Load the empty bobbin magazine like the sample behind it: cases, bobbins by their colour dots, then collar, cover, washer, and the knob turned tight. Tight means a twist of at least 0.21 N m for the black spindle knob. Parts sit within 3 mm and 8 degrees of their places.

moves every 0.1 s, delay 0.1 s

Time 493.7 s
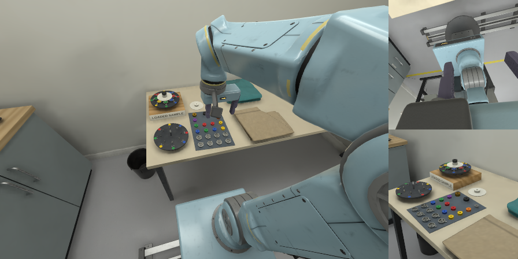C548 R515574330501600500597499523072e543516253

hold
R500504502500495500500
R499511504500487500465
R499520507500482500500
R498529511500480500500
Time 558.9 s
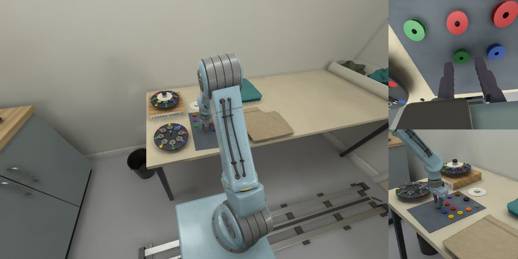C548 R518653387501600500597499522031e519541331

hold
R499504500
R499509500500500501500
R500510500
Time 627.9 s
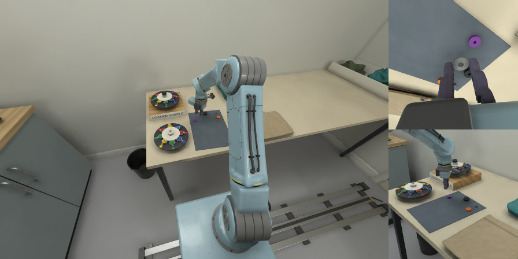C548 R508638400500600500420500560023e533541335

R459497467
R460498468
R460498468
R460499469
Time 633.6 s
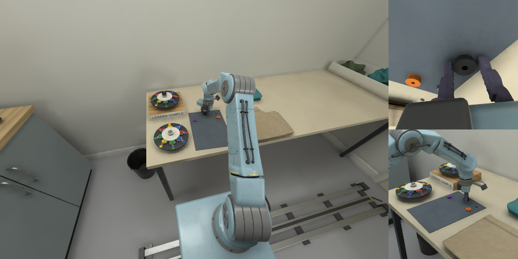C548 R526657425500600500419500559036e541565355

hold
hold
hold
hold
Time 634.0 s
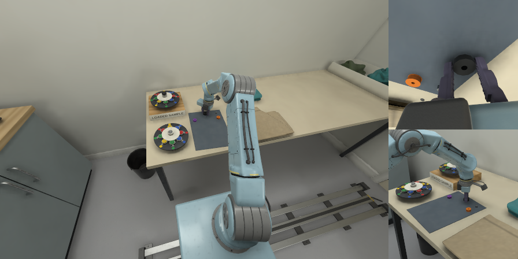C548 R526657425499600500419499559031e542565355

hold
R500499500
R500492500500497499500
R499484499500494499500
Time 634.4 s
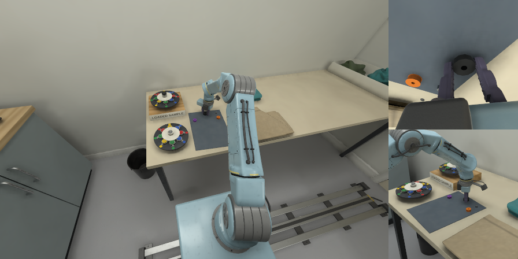C548 R526657424500600500419500558031e542564354

R493476493500489500500
R486473486499486501500
R477473477500484500500
R469477470500484500500
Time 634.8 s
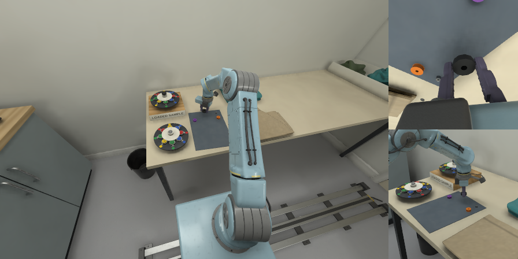C548 R521646420500600500410500543031e541556348

R465481466500484500500
R463485464499483500500
R462489463499484500500
R461491463500484500500
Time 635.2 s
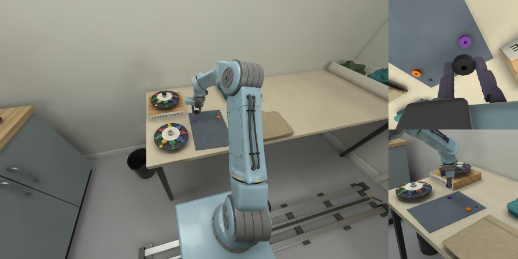C548 R506639406500600500402500519031e536546340

R461493463500483500500
R462495463499484500500
R462497464499484500500
R462497464500484500500
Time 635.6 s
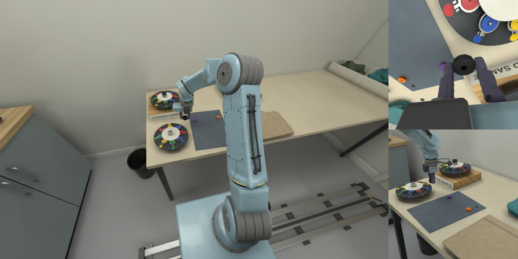C548 R489636390500600500400500495031e530540333

R467499469500484500500
R471501473500483500500
R478502481499483500500
R485502487499485500500
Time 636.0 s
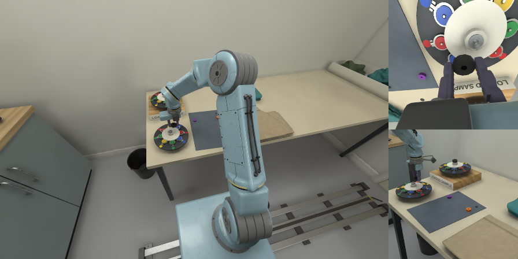C548 R475636377500600500405500470031e525539330

R493502495500491500500
hold
R500500500
hold
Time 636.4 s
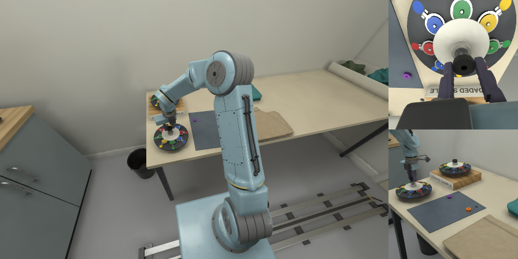C548 R472636375500600500409500459031e524539330

hold
R501502501
R501505501e497501500
R501507501
R500507500
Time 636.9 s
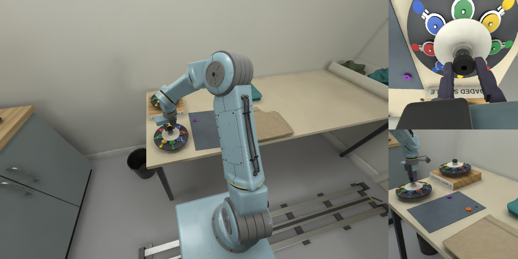C548 R473638375500600500409500460031e523539331

R500506500
R500505500
R500503500
hold
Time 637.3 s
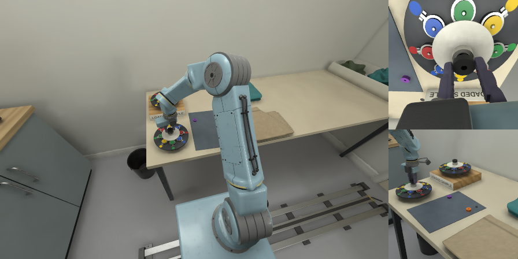C548 R473640375500600500409500460031e523540331

hold
R501501499500512500500
R501501497500527501500
R501501495500540501500
R500501494500550500500
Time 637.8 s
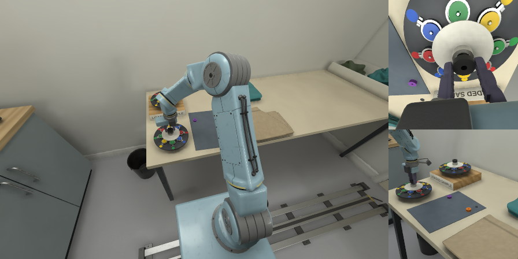C548 R473640374500600500401500485031e521539329

R499501493500555500500
R497501493501556500500
R496501494501557500500
R495501495500557500500
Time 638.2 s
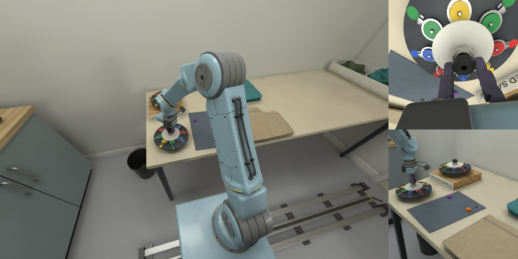C548 R472640371500600500421500561031e515536323

R494501496500558500500
R493501498500558500500e479499487
R493501500500557500500
R493501501501556500500
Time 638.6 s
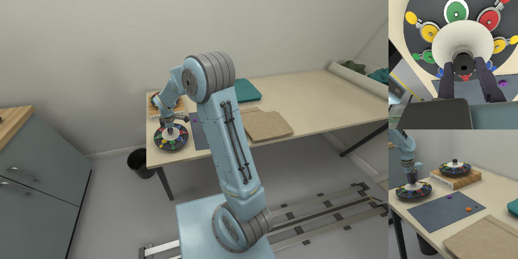C548 R470640369500600499494501600031e507536318

R493501503501557500500
R494501504500557500500
R495501505500556500500
R496501506500557500500
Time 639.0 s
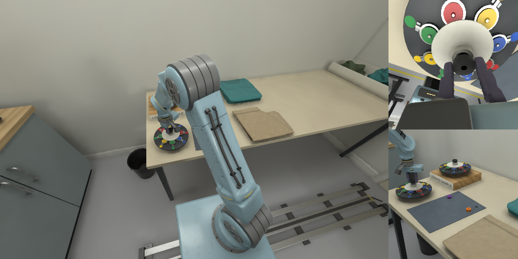C548 R467640370500600500571500570031e499538314

R497501507500558500500
R499501508500557499500e478508492
R500501508500557499500e478509492
R502501507500556500500e480509493
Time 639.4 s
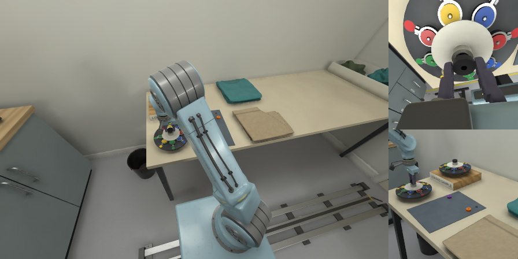C548 R465641373500600500600500492031e490541311

R503501507500557500500
R505501506500557499500
R506500505500557500500
R506500504500557500500
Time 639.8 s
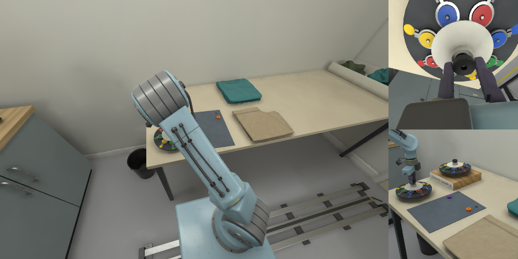C548 R467641376501600500560499420031e482545308

R507500502500557500500
R507500501500557500500
R507500499500556500500
R506500497500557500500e478516488
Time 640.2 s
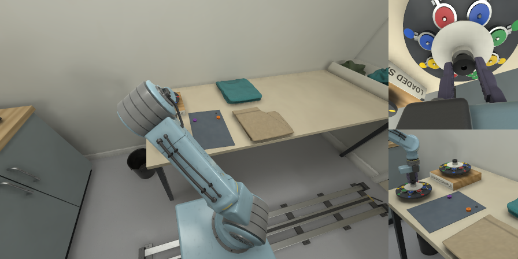C548 R470641376501600500478500402031e474550304

R505500496500557500500e476518487
R504500495500556500500e477519487
R503500495500547501500e482516489
R501500496500534501500
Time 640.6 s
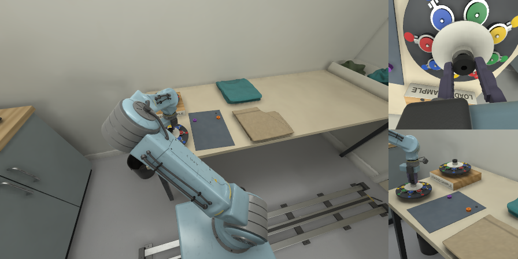C548 R473641375501600499414501450031e465557299

R500499498500520500500
hold
R499499500500501501500
hold
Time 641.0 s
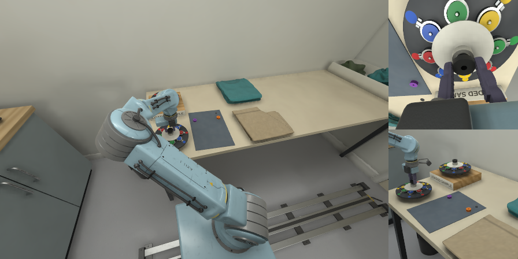C548 R473641374501600499404501473031e463559298

R499499500500500501510
hold
hold
R498500500500499500500
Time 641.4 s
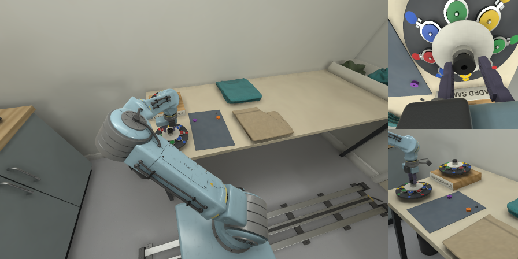C548 R473641374501600499404501474041e463559298

hold
R500500500
R501500501500497501500
R501501503500487500500
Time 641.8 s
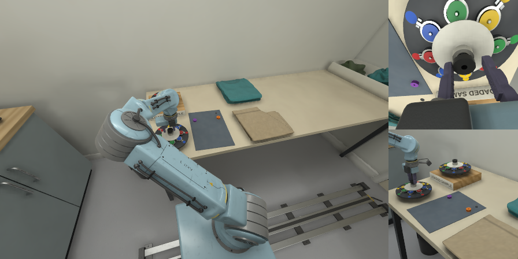C548 R473641374501600500404501473041e463559298

R501501504500475500500
R498501505500461500500
R496500506500449500500
R493500506500444499500
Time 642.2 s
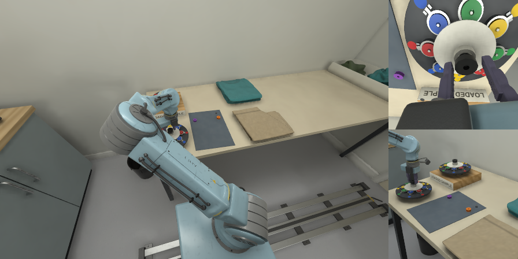C548 R473641376501600500425500434041e470554302

R491499504500443500500
R490500502499441500500
R491500501500441500500
R491500498500443500500
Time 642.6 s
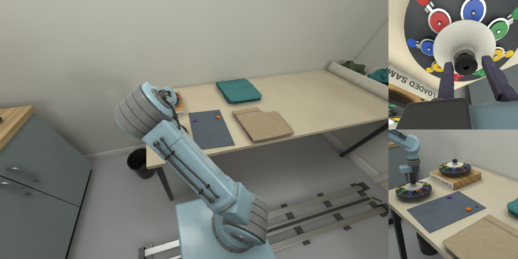C548 R469641377501600499503499400041e479547307

R491499496500443500500
R492500495500442500500
R494500493500443500500
R496500491500442500500
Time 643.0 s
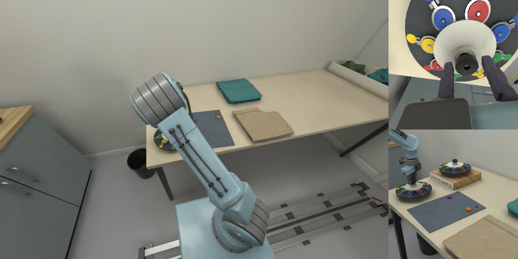C548 R465641376500600500578499437041e487543311

R498500491500442500500e515492504
R500500491500443500500
R501500490500443499500
R503499492500443500500
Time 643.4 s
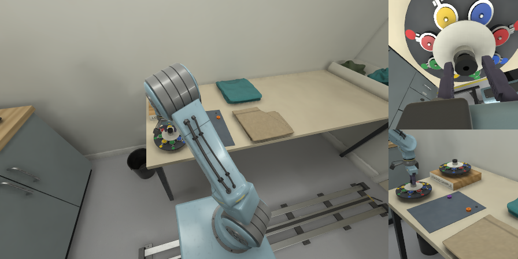C548 R465641372500600500598500518041e494539313

R505500492500442500500
R507500494500443500500
R508500494500443500500
R509500497500442500500
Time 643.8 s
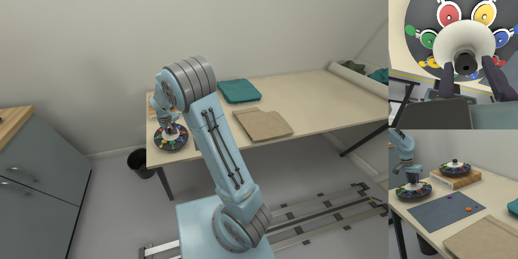C548 R467641369500600500549500587041e503536316

R510499499500443500500
R509500501500443500500
R509500503500442500500
R508501504500443500500
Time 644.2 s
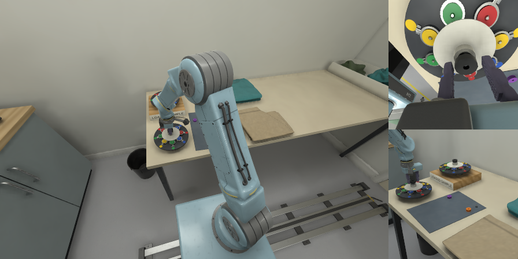C548 R471641369500600500466500594041e512536321

R507500506500444500500
R505500507499445500500e515504512
R504500508499445500500
R502500509500445500500
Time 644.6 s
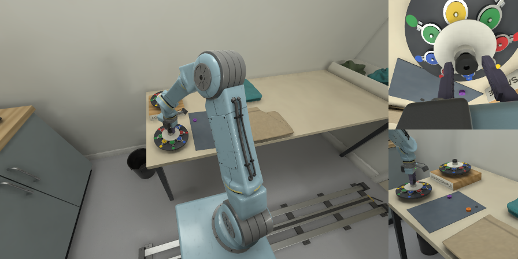C548 R474640371500600500407500537041e519537326

R500500509500446500500
R498501508500452500500
R498501506499462500493e513509514
R498500503499475500500e512507512
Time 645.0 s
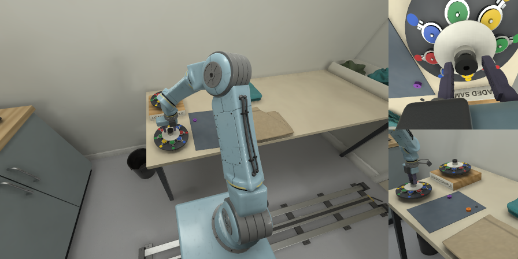C548 R474640375500600500407500464041e525541332

R498500500500489500460
R497500499
R500500500500501500500
hold
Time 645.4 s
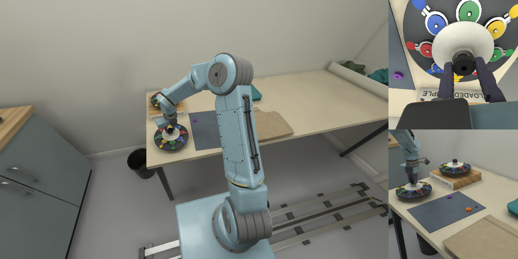C548 R472641375500600500414500450030e526542334

hold
R501500499500508500500
R501500498500521500500
R502500496500535500500
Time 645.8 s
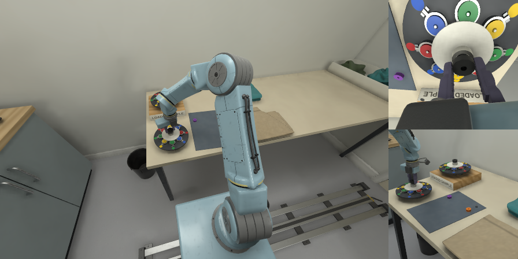C548 R473641375500600500410500457029e525541333

R501500494500547500500
R500500493500553500500
R499500493500554500500
R498500494500555500500
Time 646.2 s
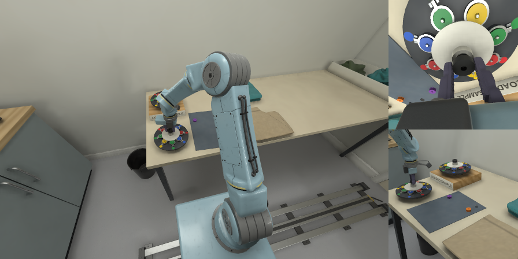C548 R473641372500600499403500526029e520538328

R497500494501556500500
R496500495501556500500
R495500496500556500500
R494500497500558500500
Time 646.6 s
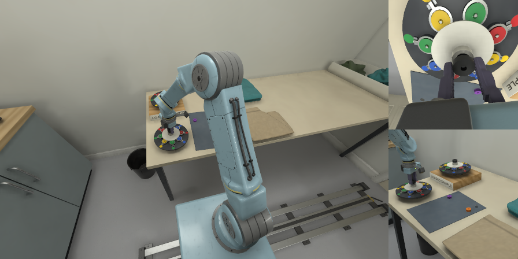C548 R471641370500600500455500589029e513536322

R494500499500557500500
R493500500500558500500
R494500502500558499500
R494500503500558500500
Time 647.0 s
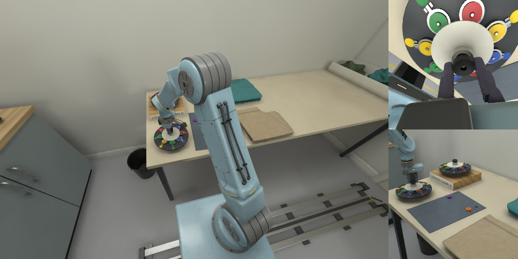C548 R468641369500600500538500592029e505537318

R495500505500558500500e478504490
R496500506500559499500
R498500506500559500500
R499500507500558500500
